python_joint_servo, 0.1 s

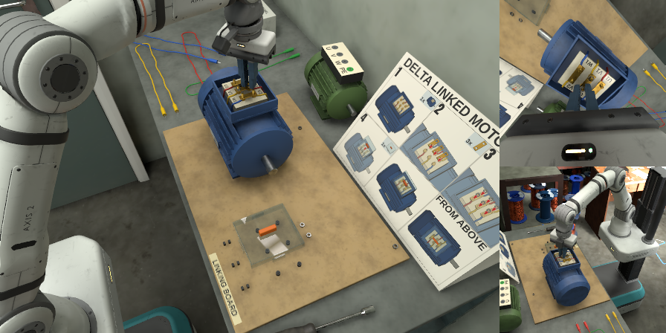R joints -29 32 70 1 77 166, 601 299 241, 0 1 -100, -67 74 1, 9. Torso joints 402. Base. Camera 374 -309 754, 21 59 -78, 92 -39 -5
arm.servo_j([-0.501, 0.566, 1.229, 0.010, 1.337, 2.901])
arm.gripper.move(0.009)
torso.move(0.402)
base.move(0.000, 0.000, 0.000)

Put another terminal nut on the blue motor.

arm.servo_j([-0.502, 0.569, 1.224, 0.005, 1.346, 2.894])
arm.gripper.move(0.024)
